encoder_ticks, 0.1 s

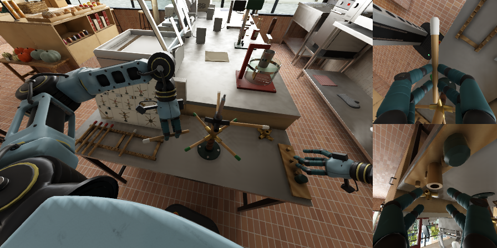R joints 102 82 -126 97 132 -35 -155, 507 -348 871, 45 53 -72, -76 65 0, 44, tips 18 -30 131, 19 30 131, -19 31 131, -19 -30 131. L joints 86 59 -75 123 -67 100 107, 333 171 1005, -28 -14 -95, 71 63 -31, 5, tips 19 11 130, 19 -11 131, -19 -10 131, -19 11 130. Torso joints 674. Base. Camera 124 28 1369, 58 24 -78, 37 -93 0
3208,2985,609,3151,3551,1647,285,44,18,-30,131,19,30,131,-19,31,131,-19,-30,131,3025,2722,1189,3442,1283,3181,3268,5,19,11,130,19,-11,131,-19,-10,131,-19,11,130,674,0,0,2048

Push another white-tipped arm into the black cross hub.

3208,2986,609,3151,3552,1646,284,45,18,-30,131,19,31,132,-19,30,131,-19,-30,131,3041,2688,1197,3433,1308,3141,3425,0,19,-9,120,19,20,111,-19,21,110,-19,-18,112,674,0,0,2048
